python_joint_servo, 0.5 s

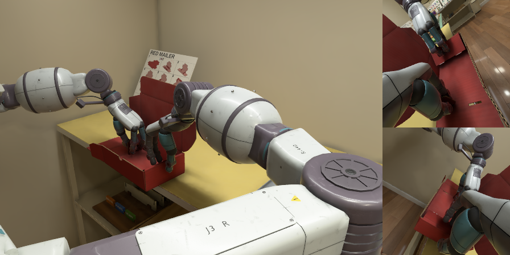R joints 130 29 -88 104 103 -57 -15, 668 120 915, 0 0 -100, 5 100 0, 43, tips 22 26 153, 30 89 155, 6 90 155. L joints 112 70 -70 106 107 -65 -45, 705 319 877, 12 4 -99, -26 97 0, 0, tips 21 -45 153, 30 -63 154, 6 -66 154. Torso joints 275. Base. Camera 141 -510 1377, 66 64 -40, 70 -72 0
right.servo_j([2.273, 0.510, -1.537, 1.814, 1.796, -0.990, -0.260])
right.gripper.move(0.043)
right.move_thumb(0.022, 0.026, 0.153)
right.move_index(0.030, 0.089, 0.155)
right.move_middle(0.006, 0.090, 0.155)
left.servo_j([1.961, 1.227, -1.230, 1.857, 1.868, -1.139, -0.793])
left.gripper.move(0.000)
left.move_thumb(0.021, -0.045, 0.153)
left.move_index(0.030, -0.063, 0.154)
left.move_middle(0.006, -0.066, 0.154)
torso.move(0.275)
base.move(0.000, 0.000, 0.000)

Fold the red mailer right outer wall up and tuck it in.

right.servo_j([2.244, 0.518, -1.544, 1.814, 1.778, -0.979, -0.274])
right.gripper.move(0.035)
right.move_thumb(0.022, 0.033, 0.153)
right.move_index(0.030, 0.087, 0.155)
left.servo_j([1.960, 1.226, -1.231, 1.856, 1.867, -1.138, -0.794])
left.move_thumb(0.021, -0.057, 0.150)
left.move_index(0.029, -0.056, 0.152)
left.move_middle(0.006, -0.064, 0.153)
